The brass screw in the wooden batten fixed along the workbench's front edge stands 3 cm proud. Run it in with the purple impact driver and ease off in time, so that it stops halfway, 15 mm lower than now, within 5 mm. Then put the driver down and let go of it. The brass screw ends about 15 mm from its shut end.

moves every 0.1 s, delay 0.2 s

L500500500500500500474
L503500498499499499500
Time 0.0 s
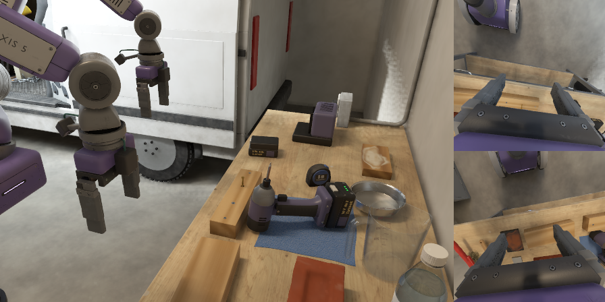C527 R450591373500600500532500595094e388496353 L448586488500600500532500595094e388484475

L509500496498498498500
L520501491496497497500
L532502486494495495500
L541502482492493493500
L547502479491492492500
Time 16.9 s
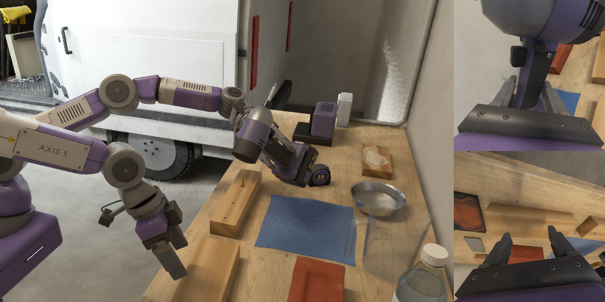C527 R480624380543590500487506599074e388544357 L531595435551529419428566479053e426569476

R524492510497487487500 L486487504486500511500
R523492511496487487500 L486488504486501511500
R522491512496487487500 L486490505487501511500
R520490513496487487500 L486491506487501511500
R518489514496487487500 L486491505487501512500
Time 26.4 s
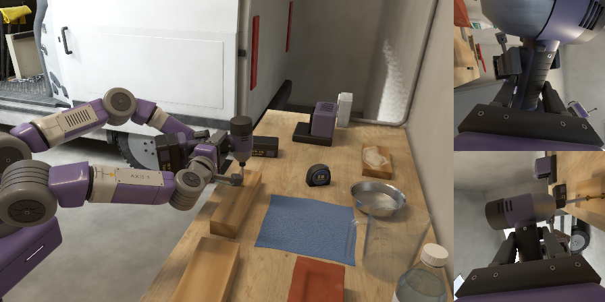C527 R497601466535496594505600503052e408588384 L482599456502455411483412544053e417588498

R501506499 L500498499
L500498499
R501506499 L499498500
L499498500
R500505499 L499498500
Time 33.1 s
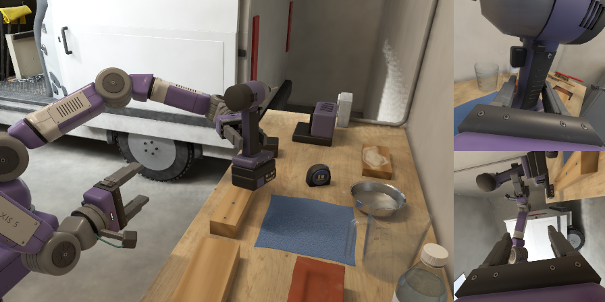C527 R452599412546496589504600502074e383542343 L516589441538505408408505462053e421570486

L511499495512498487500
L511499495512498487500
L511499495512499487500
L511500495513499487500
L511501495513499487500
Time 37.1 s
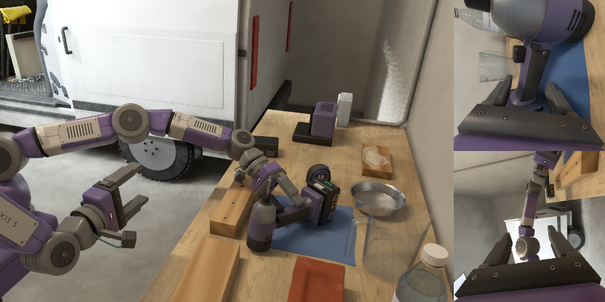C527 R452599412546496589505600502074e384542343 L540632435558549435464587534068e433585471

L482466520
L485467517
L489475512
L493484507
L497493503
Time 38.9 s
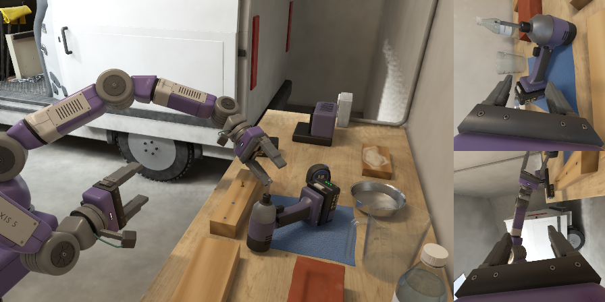C527 R452599412546496589505600502074e383542343 L531615445557549435464587534068e424569480

hold
hold
hold
hold
hold
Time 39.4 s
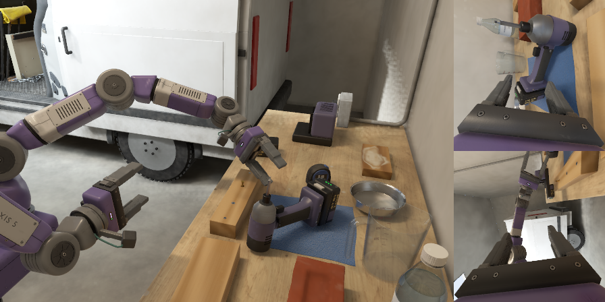C527 R452599412546496589505600502074e383542343 L531615445557549435464587534068e424569480

done
